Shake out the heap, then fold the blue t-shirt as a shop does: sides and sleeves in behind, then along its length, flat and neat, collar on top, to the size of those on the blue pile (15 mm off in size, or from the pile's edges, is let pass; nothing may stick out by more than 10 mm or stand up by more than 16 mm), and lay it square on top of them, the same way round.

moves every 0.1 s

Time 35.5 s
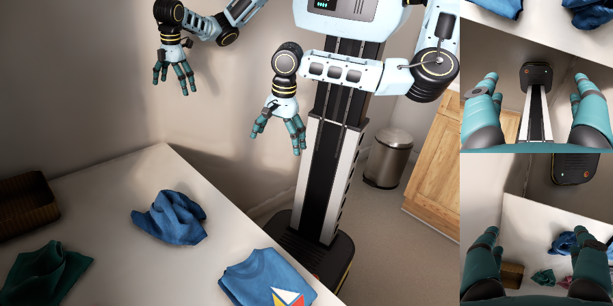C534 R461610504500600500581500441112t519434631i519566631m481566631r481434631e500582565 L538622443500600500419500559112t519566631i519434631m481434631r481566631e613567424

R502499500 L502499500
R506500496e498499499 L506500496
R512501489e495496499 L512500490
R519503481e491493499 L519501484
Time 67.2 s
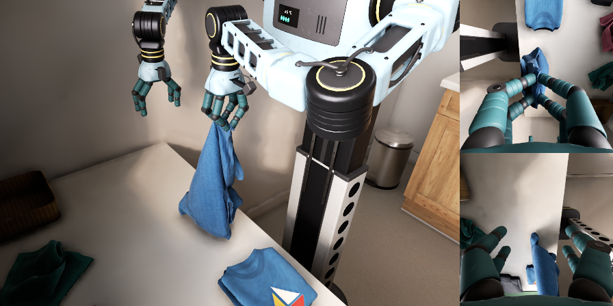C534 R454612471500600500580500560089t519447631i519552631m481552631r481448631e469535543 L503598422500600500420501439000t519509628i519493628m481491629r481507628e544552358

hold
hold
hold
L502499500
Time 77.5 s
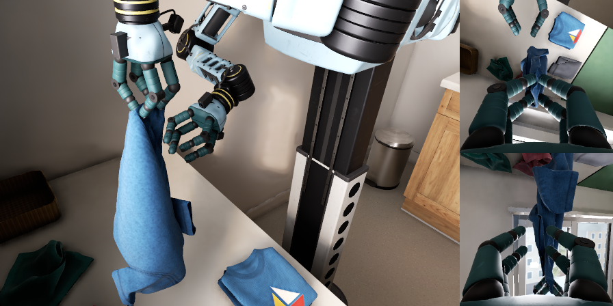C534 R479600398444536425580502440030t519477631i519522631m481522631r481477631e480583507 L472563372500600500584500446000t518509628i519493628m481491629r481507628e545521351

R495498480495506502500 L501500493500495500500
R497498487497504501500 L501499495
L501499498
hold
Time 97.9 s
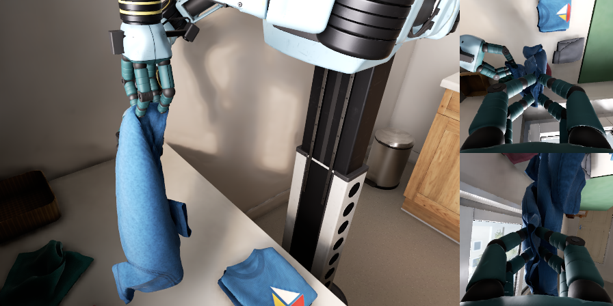C534 R459600389506536407598516512000t519490629i519506627m481507629r481493628e463562514 L472565374499600492552494415000t519509628i519493628m481491629r481507628e544521352

R495489520514497507500 L502501506497519500500
R495489520514497507500 L502501506497520500500
R495488520514497507500 L502501506497520500500
R495488520515497507500 L502501506497521500500
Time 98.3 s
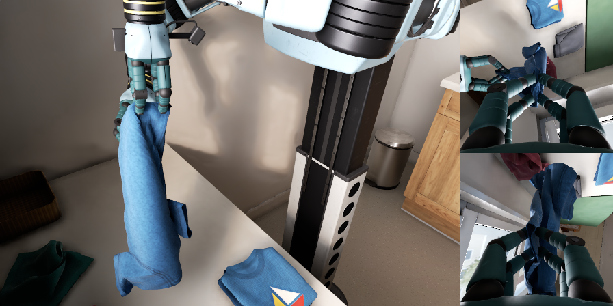C534 R457597396505551414596521518000t519490629i519506627m481507629r481493629e461557518 L472565376497599489531491405000t519509628i519493628m481491629r481507628e543521352

R495486519515497507500 L502501506497521500500
R495485519515497507500 L502502506497521500500
R494485518515497508500 L502502506497520500500
R494485518515496508500 L502502506497521500500
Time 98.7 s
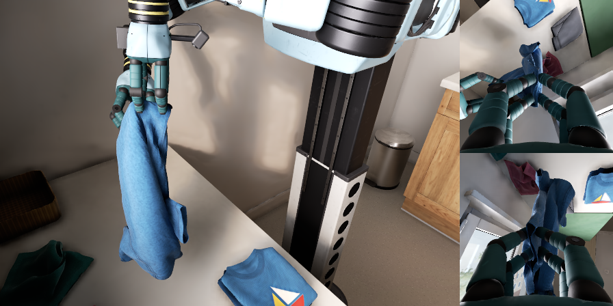C534 R455593402503564423594525525000t519490629i519506627m481507629r481493629e459551520 L472566378495599487510488401000t519509628i519493628m481491629r481507628e543521352

R494484517515496508500 L502501506497521500500
R494484517515497507500 L503501506497521500500
R495483516515497507500 L503501506497520500500
R495483515515497507500 L503501506497520500500
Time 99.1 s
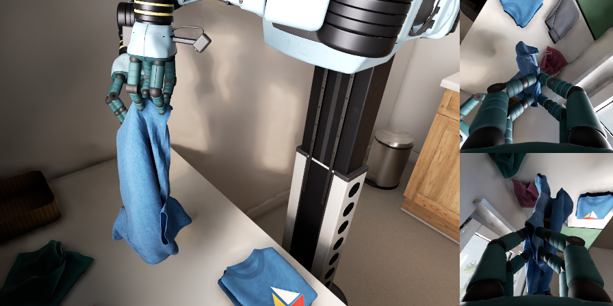C534 R452588409499578437590529534000t519490629i519506627m481507628r481493629e457546520 L472567380491598485483484403000t519509628i519493628m481491629r481507628e544521352

R495483514515497507500 L502501506497520500500
R495483513515497507500 L502501506497519500500
R495483513514497507500 L502502505497519500500
R495483512514497507500 L502502505497518500500
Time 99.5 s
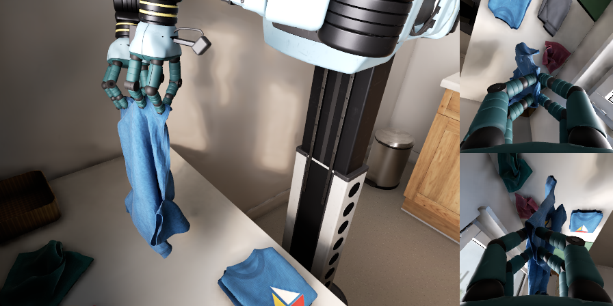C534 R450583414494587451586529542000t519490629i519506627m481506628r481493629e455543517 L472567382488598484462480410000t519509628i519493628m481491629r481507628e544520352

R495483511513497507500 L502502505498518500500
R495483510513497506500 L502501505498518500500
R496484510512498506500 L502501505498517500500
R496484509512498506500 L502501504497516500500
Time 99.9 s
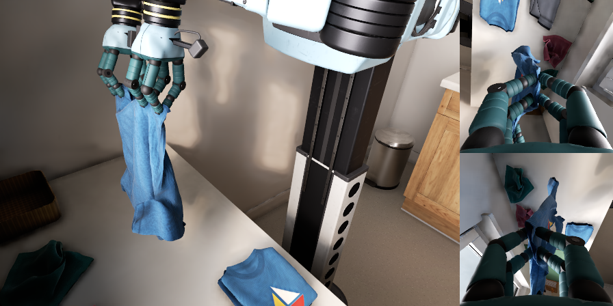C534 R447577418489593464582529549000t519490629i519506627m481506628r481493629e453540513 L472568384485597484444478420000t519509628i519493628m481491629r481507628e544521351

R496485509511498506500 L502501505498515501500
R496485508511498505500 L502500504498514501500
R497485507510498505500 L502500504498514500500
R498486506509498505500 L503500503498513500500
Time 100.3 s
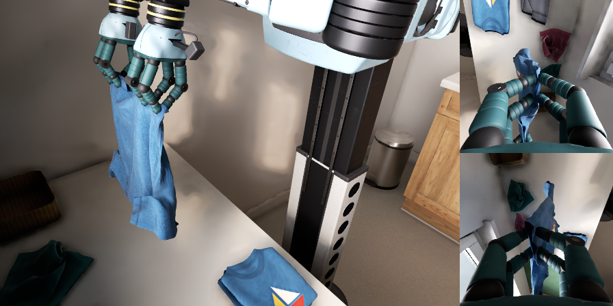C534 R445573421484596476579527554000t519490629i519506627m481506628r481493629e452537509 L471569385481597484431476432000t520509628i519493628m481491629r481507628e545521351

R498487506508498504500 L503501503498511500500
R498489505507498504500 L502501503499510500500
R499492503505499503500
hold
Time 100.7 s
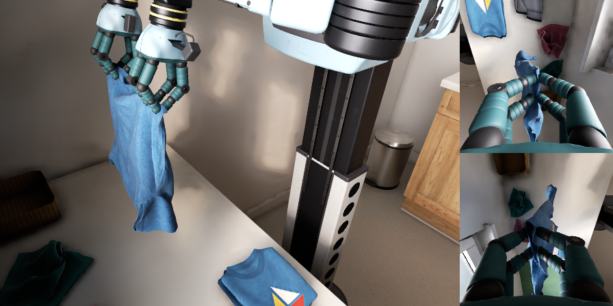C534 R444569423480596483577526558000t519490629i519506627m481506628r481493629e451535506 L472569386480597485423475441000t520509628i519493628m481491629r481507628e545521350

hold
R502500501501500500500 L502499500
hold
hold
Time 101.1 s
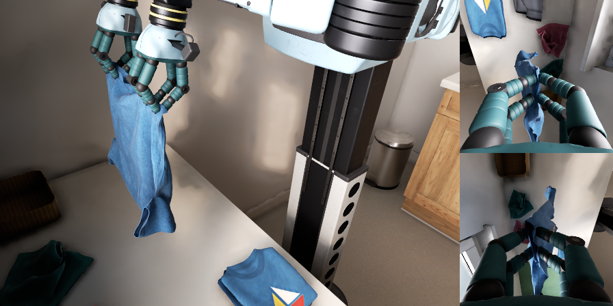C534 R444569423479597484577526559000t519490629i519506627m481506628r481493629e451535506 L472569387480597485423475441000t520509628i519493628m481491629r481507628e545521350

R501499500
hold
L502499499
R502499500
hold
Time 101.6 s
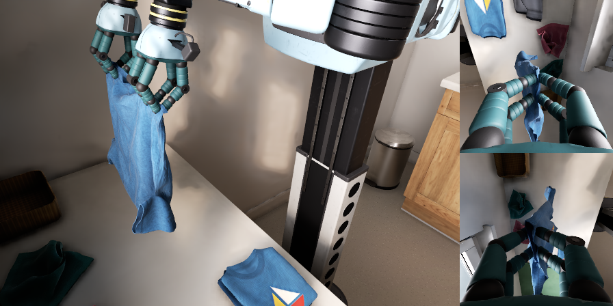C534 R444569423479597485577526559000t519490629i519506627m481506628r481493629e451535506 L472569386480597485423475441000t520509628i519493628m481491629r481507628e545521350

hold
hold
hold
hold
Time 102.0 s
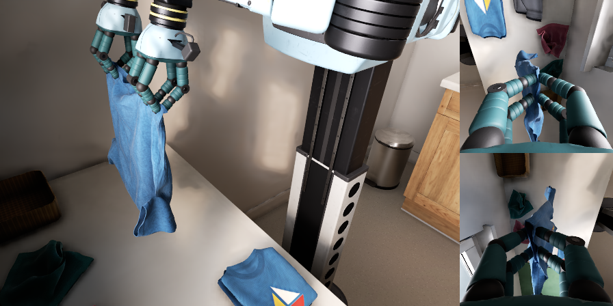C534 R444569423479597485577526559000t519490629i519506627m481506628r481493629e451535506 L472569386480597485423475441000t520509628i519493628m481491629r481507628e545521350

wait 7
R500493502 L504493499499501500500
R499485503499500500500 L505485497
R497469502 L503469496499500501500
R497458500 L500458496
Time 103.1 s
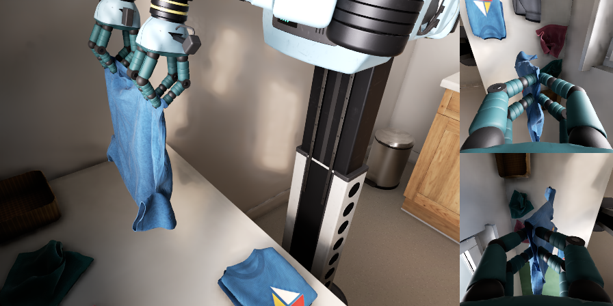C534 R443565424479597484577526558000t519490629i519506627m481506628r481493629e451533506 L472565386479597484423474442000t520509628i519493628m481491629r481507628e546519350

R498464499 L499464497
R501486499i500476485 L501486499
R505537502 L504536502
R507570504e505524516 L507570504
